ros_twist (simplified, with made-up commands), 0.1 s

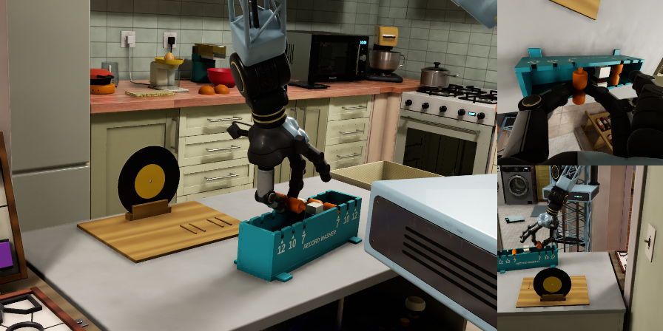R 666 65 134, 20 -37 -91, 43 -80 42, 14, tips 0 -22 175, 30 94 176, 0 16 177, -30 95 176. Camera -338 605 486, 88 -40 -25, -40 -92 7

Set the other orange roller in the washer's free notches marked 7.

twist: {linear: {x: -0.006, y: -0.014, z: -0.041}, angular: {x: -0.11, y: 0.05, z: -0.09}}
gripper: {position: 0.000}
thumb: {thumb_x: 0.000, thumb_y: 0.000, thumb_z: 0.000}
index: {index_x: 0.000, index_y: 0.000, index_z: 0.000}
middle: {middle_x: 0.000, middle_y: 0.000, middle_z: 0.000}
ring: {ring_x: 0.000, ring_y: 0.000, ring_z: 0.000}
